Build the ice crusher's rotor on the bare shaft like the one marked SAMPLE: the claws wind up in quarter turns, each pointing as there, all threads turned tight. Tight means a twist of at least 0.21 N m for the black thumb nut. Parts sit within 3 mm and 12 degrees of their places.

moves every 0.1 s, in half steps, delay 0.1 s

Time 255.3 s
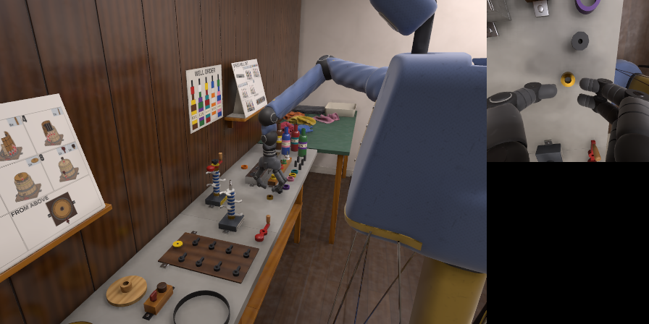C521 R528669599502600498586497449034t500471658i515528660m485528660e602529654

hold
hold
hold
hold
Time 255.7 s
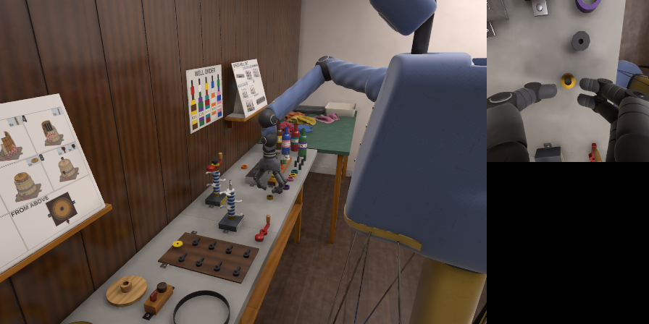C521 R528670598502600499586497449034t500471658i515528660m485528660e602530654

hold
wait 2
R499516498499500503500
R498534501500500504500
R500540500e512544507
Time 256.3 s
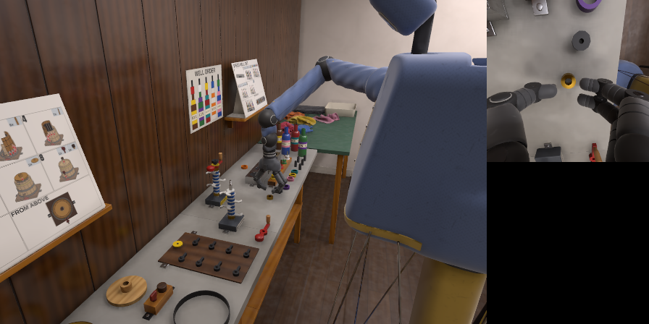C521 R528671598502600499586498449034t500471658i515528660m485528660e602531654

R499532498e512552506
R501524497
R501520497
hold
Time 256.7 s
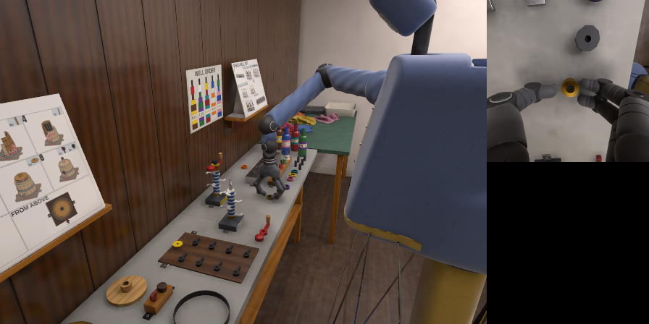C521 R528679599501600499586499449034t500471658i515528660m485528660e603539655

hold
hold
R501498497t500505500i500495500m500495500
hold
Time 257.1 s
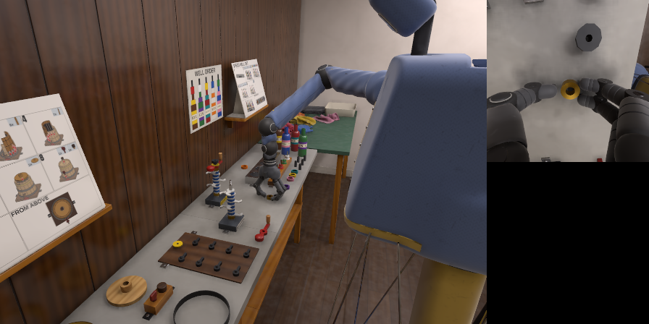C521 R528680599500600499586499449034t500471658i515528660m485527660e603540655

Rt500505500i500495500m500495500
Ri500495500m500495500
Rt500502500i500495500m500495500
Rt500498500i500498500m500495500
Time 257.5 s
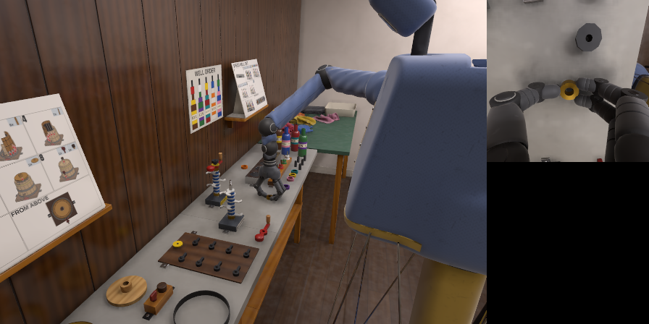C521 R528680599500600499586499449023t500476659i515522660m485521660e603540655

Rt500499499m500499499
Rt500502498i500499498m500499498
Rt500502499i500500499m500500499
Rt500503499i500498499m500498499
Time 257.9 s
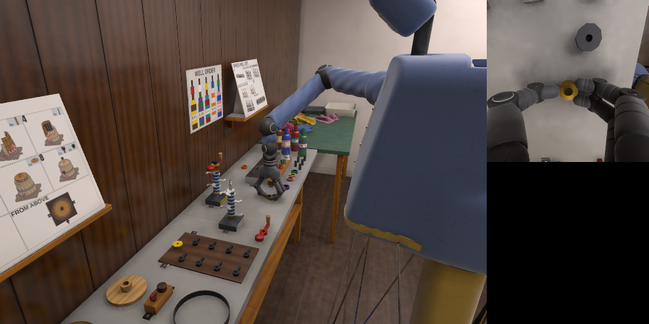C521 R528680599500600499586499449022t500475658i515520660m485520660e603540655

Rt500503500i500498500
hold
hold
R501488497
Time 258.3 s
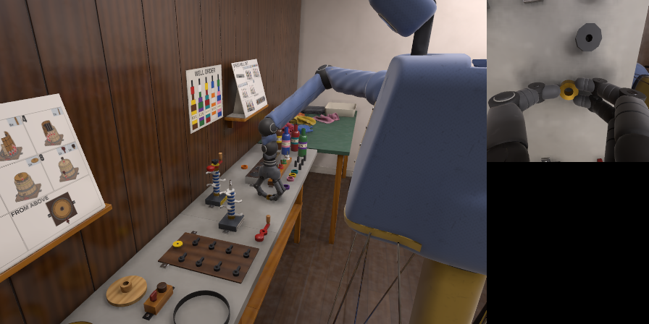C521 R528680599500600499586499449021t500476658i515520660m485520660e603540655

R501476497
R500456496
R496442491
R481424474
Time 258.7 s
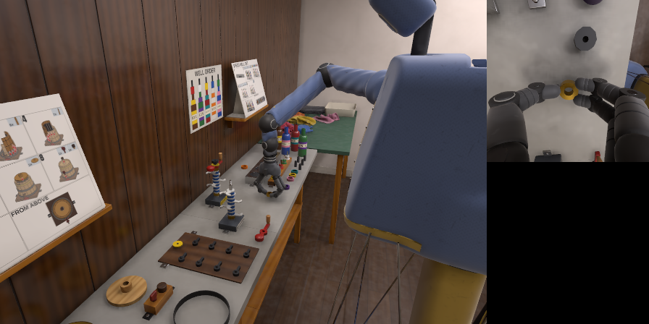C521 R528674598500600499586499449021t500476658i515520660m485520660e604538655

R464414453t500503499i500497499m500497499e466456489
R451410433e436450477
R443412421e425450471
R442416415e423456468
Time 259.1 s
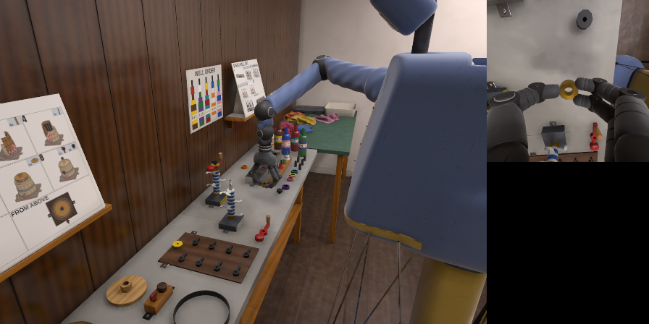C521 R520657588500600499586499449021t500477658i515520660m485520660e597529653

R439414414e423452463
R439418414e420452456
R437420415502500499500e417452451
R436422411e417454446
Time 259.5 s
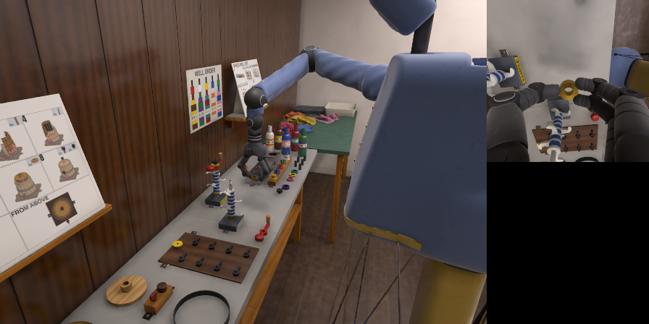C521 R507640570500600499586499449021t500477658i515520660m485520660e580518644

R434424407e420458443
R434434407501500502500e420464438
R435448409e423464435
R438468412e425450425
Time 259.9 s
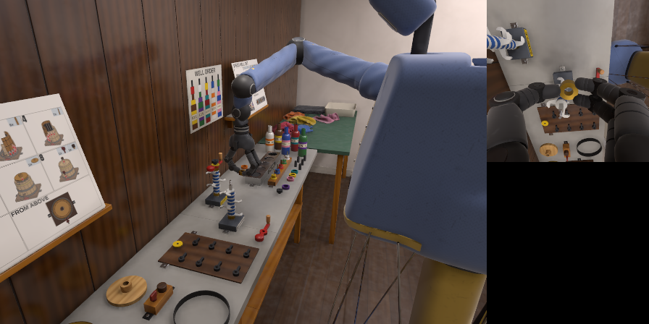C521 R493626552500600500586500449021t500477658i515520660m485520660e562508631

R445488422e434460430
R458500440e450488451
R472506460e467508473
R487504482
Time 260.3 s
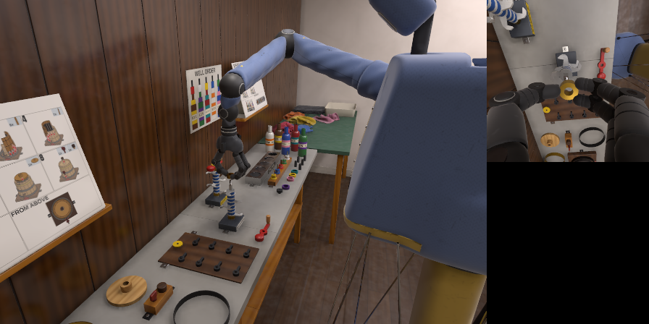C521 R483624537500600500586500449021t500477658i515520660m485520660e548500617

R497500493
hold
hold
hold
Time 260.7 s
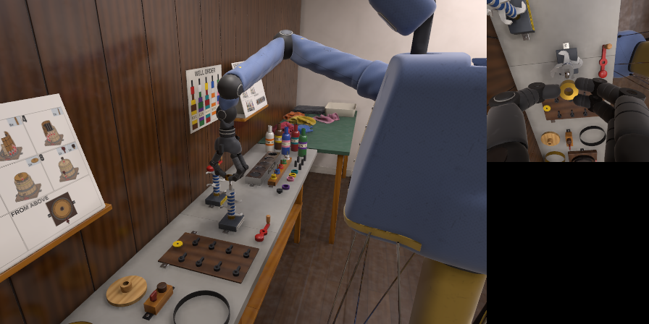C521 R482624536500600500586500449021t500477658i515520660m485520660e545501615

hold
hold
hold
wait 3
R505502511
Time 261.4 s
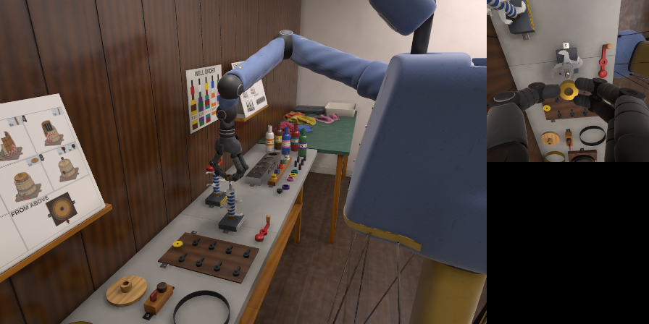C521 R482624536500600500586500449021t500477658i515520660m485520660e545501615

R509508524
R508512521
R502516510
R499520498
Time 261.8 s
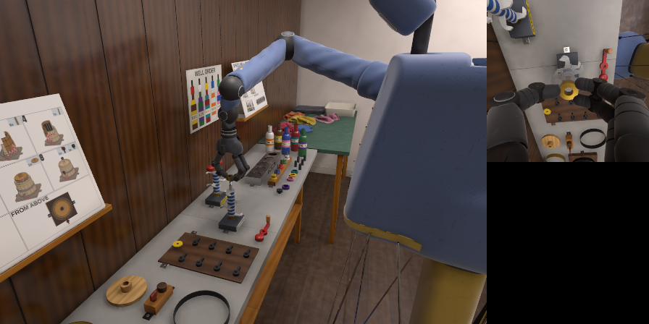C521 R483627540500600500586500449021t500477658i515520660m485520660e548502618

R500524496
R502528495
R501532497
R502528499
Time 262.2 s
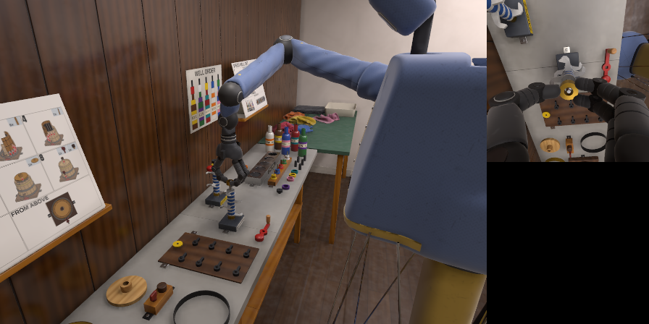C521 R483633540500600500586500449021t500477658i515520660m485520660e546506618

R501524497e492518497
R501518497e495510498
R501514497
R501506497
